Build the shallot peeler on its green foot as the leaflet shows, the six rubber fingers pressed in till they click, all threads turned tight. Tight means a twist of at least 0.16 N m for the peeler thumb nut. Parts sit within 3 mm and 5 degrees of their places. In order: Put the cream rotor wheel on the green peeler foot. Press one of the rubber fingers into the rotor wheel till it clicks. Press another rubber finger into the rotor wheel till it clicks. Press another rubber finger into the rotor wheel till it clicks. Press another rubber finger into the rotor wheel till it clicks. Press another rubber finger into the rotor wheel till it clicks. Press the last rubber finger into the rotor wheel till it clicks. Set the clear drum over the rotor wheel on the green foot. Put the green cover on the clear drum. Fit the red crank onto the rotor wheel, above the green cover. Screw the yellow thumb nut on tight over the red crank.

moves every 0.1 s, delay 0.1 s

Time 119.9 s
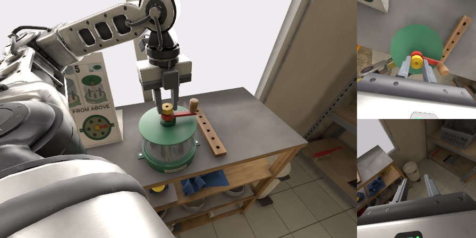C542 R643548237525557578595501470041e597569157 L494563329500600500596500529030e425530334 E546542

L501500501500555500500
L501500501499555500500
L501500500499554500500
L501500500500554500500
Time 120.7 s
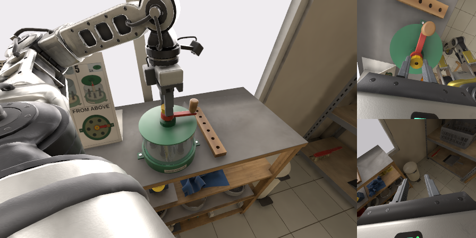C542 R643548237524557578595501470041e596569157 L494563329500600499524500403030e425531334 E546542

L500499501500553500500
L500499501500553501500
L500499501500554500500
L500499501499554500500
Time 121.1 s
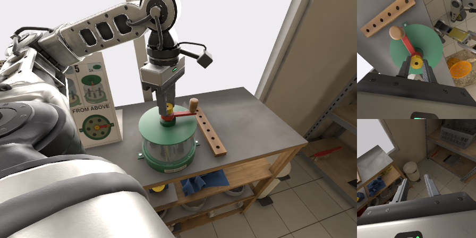C542 R643548237524557578595501470041e597569157 L494563329500600500438500422030e426531334 E546542

L500499501500553501500
L500499501500553500500
L500499501499554501500
L500499501500554501500
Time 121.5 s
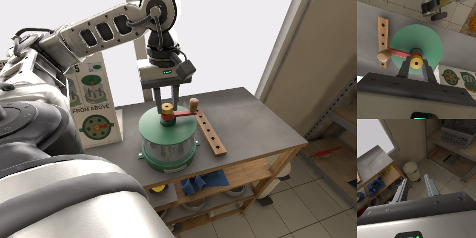C542 R643548237525557578595501470041e597569157 L494563329499600500400499491030e426531334 E546542

L500499501500554500500e501499500
L500499501500553501500
L500499501500553501500
L500499501500554500500
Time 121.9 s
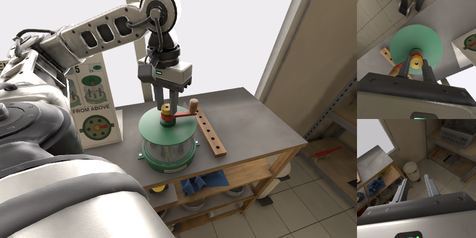C542 R643549237525557578595501470041e596569157 L494564329500600500424499565030e426532334 E546542

L500499501500554501500
Re501500500 L501499501500554501500e501498501
L501499501500541500500
L501499501500520500500
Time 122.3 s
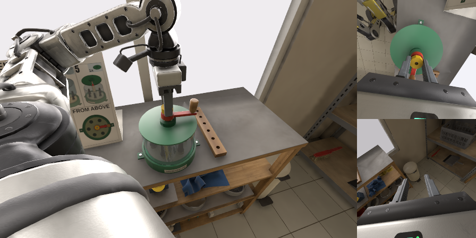C542 R643548237525557578595501470041e597569157 L494563329500600501483499599030e426531334 E546542

hold
hold
L501499501500499500510
hold
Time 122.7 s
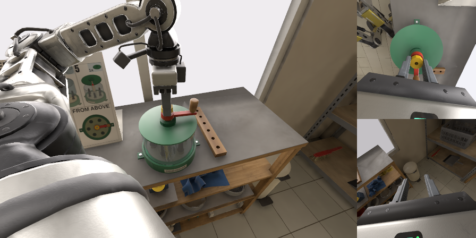C542 R643548237525557578595501470041e597569156 L494563329500600501493499600040e426531334 E546542

L500499500
hold
L500500500500496500500
L500500500500477500500
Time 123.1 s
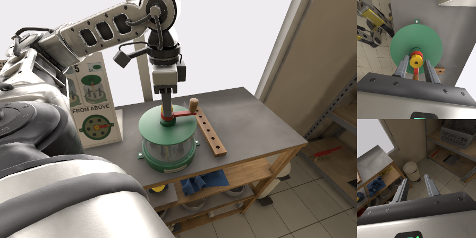C542 R643548237525557578595501470041e597569156 L494563329500600500490499600040e426531334 E546542

L500500500500456501500
L499500500500447501500
L500500500501445500500
L500500500501445500500
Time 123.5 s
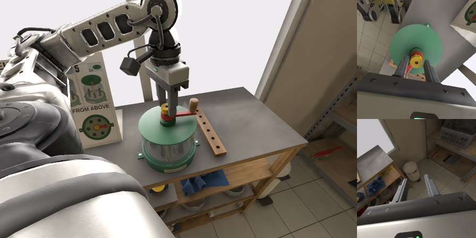C542 R643548237524557578595501470041e597569156 L494563329499600501426499568040e426531334 E546542

L500500500500445500500
L500500500500445500500
L500500500500444500500
L500500500500444500500
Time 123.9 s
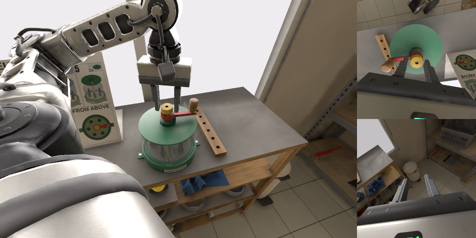C542 R643548237524557578595501470041e597569156 L494563329499600500400499502040e427531335 E546542

L500500500501445500500
L500500499501445500500e498497498
L500500499500445500500
L500500500500445500500
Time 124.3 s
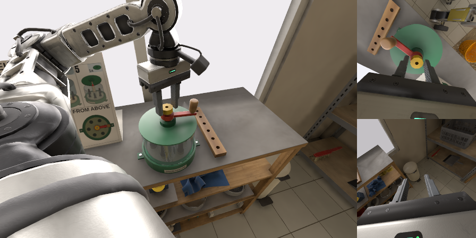C542 R643549237525557578595501470041e596569156 L494564329499600499439499420040e426531334 E546542

L500501500500445500500
L500500500501444500500
L500500500501444500500
L500500500500445500500
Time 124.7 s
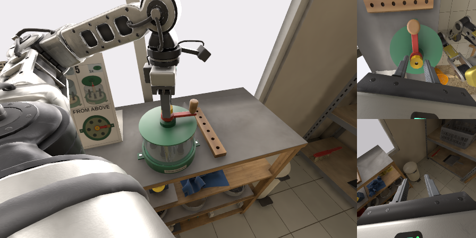C542 R643549237524557578595501470041e596569156 L494564329499600499508500400040e426531334 E546542

L500500500500445500500
L500500500501445500500
L500500500501447500500
L500500500500455500500
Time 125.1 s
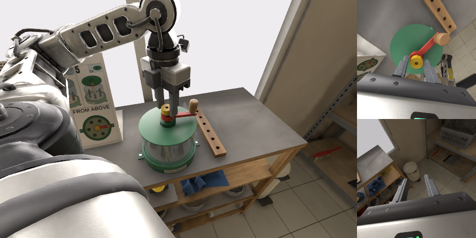C542 R643549237524557578595501470041e596569156 L494564329500600500584500446040e425531334 E546542

L500500500500466500500
L500500500500481500500
hold
hold
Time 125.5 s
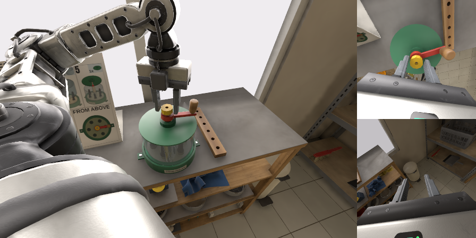C542 R643549237524557578595501470041e596569156 L494564329500600500597500476040e425531334 E546542

L500500500500500500460
hold
hold
hold
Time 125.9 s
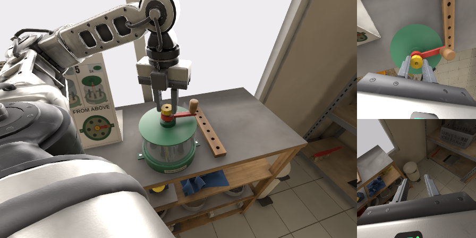C542 R643549237525557578595501470041e596569156 L494564329500600500597500476030e425531334 E546542

L501500500500504500500
Re501500500 L501500500500523500500e500497500
L500500500500544500500
L500500500500554500500
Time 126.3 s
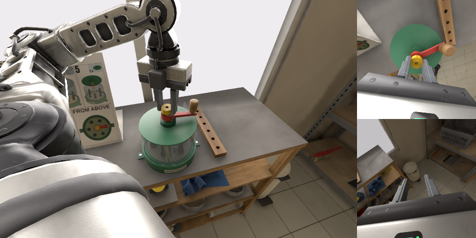C542 R643549237525557578595501470041e596569156 L494563329500600500589500454030e425530334 E546542

L500500500499555500500
L500500500499555500500
L500500500500555500500
L500500500499555500500
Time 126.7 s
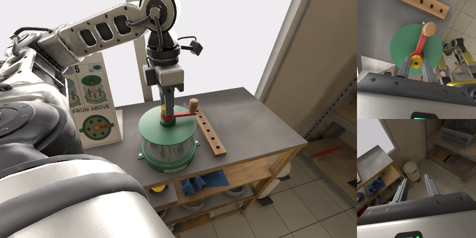C542 R643549237525557578595501470041e596569156 L494563329500600500516500401030e425531334 E546542

L500500500499555500500
L500500501500555500500
L500500501499555501500
Re501500500 L500499501499555501500e501498501
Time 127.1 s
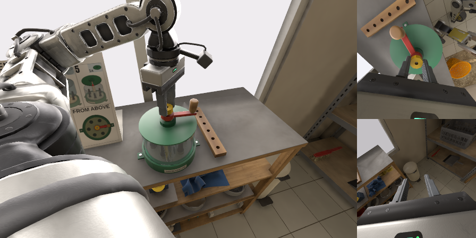C542 R643549237525557578595501470041e596569156 L494563329499600500438499421030e426531334 E546542

L500499501500555500500
L500499501500555501500
L500499501499555501500
L500499501499555501500
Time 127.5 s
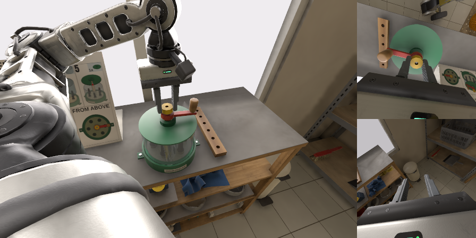C542 R643548237524557578595501470041e597569156 L494563329500600500400500493030e426531334 E546542

L500499501500553501500
L500499501500545501500
L500499501500537501500
L500499501500528501500
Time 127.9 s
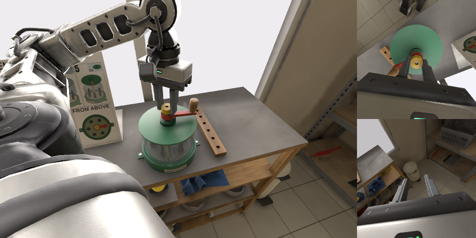C542 R643548237525557578595501470041e597569156 L494563329500600500418499557030e426531334 E546542

L501499501500521501500
L500499500500514500500
hold
hold
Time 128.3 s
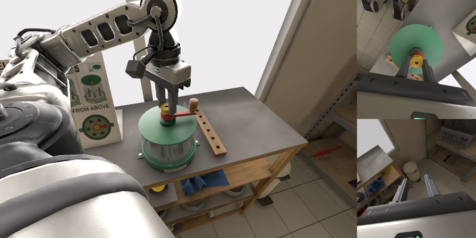C542 R643548237524557578595501470041e597569156 L494563329500600500430499571031e426531334 E546542

L500499500500501500515
hold
hold
hold
L500499500
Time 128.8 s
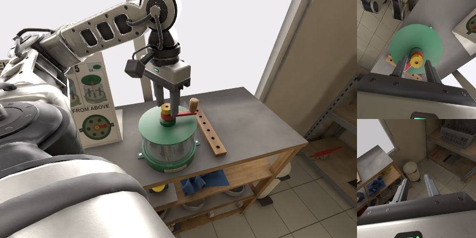C542 R643548237524557578595501470041e597569156 L494563329500600501430499572046e426531334 E546542

L499490500
L499480499500500500524
L499476494500500496500
L498477489499500491500
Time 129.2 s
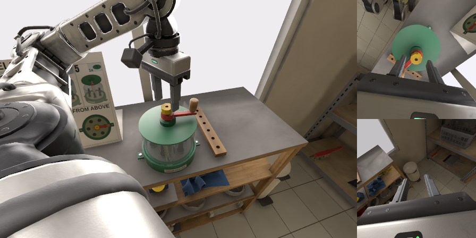C542 R643548237524557578595501470041e597569156 L494557329500600500430500572068e427531335 E546542

L495478484499500487500
L495479481499500484500
L494480480499500483500
L494481480498500484500
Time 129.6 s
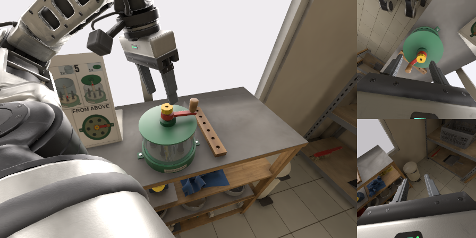C542 R643548237524557578595501470041e597569156 L491546321524597499432517572070e415528326 E546542

L494484480498500485500
L495488482499500487500e477505475
L497493489
L500498497500500498500
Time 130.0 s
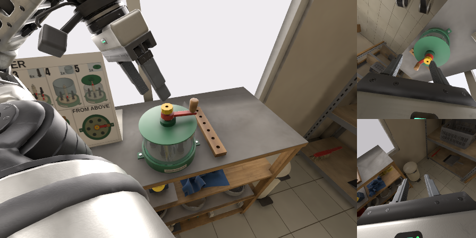C542 R643548237524557578595501470041e597569156 L489541313541591498437530571070e406530317 E546542

hold
hold
hold
hold
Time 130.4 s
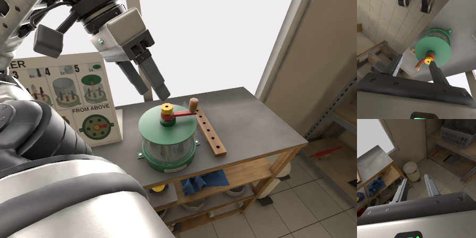C542 R643548237524557578595501470041e597569156 L489541313541591498437530571070e406530317 E546542

hold
hold
hold
hold
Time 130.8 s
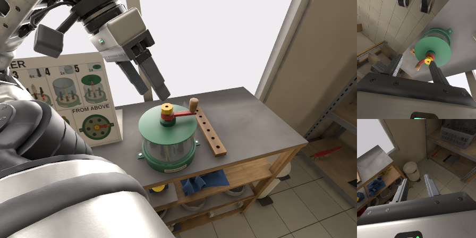C542 R643548237525557578595501470041e597569156 L489541313541591498437530571070e406530317 E546542

done
